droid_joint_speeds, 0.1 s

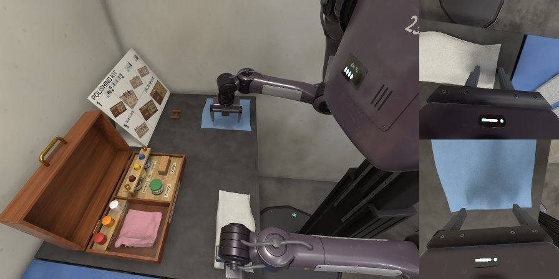R joints -17 1 31 107 -34 -88 -76, 319 -415 876, -1 -17 -99, -99 16 -1, 107. L joints -16 0 -9 102 -3 -86 4, 358 151 839, -1 -4 -100, 14 99 -4, 41. Torso joints 886. Base. Camera 397 281 1508, 0 -67 -74, -100 5 -5

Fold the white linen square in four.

[0.00, 0.00, 0.00, 0.00, 0.00, 0.00, 0.00, 0.02, 0.01, -0.01, 0.03, -0.04, -0.01, 0.03, -0.02, 0.63, 0.000, 0.000, 0.000, 0.00]
